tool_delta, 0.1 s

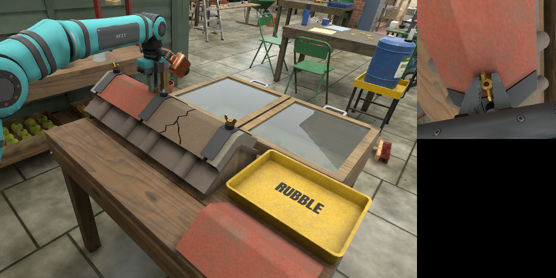R -182 423 975, 0 100 0, 67 0 74, 18. Base. Camera 618, 4 55 84, 100 -6 0

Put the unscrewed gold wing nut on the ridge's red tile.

R500500500500500500482 B500500500
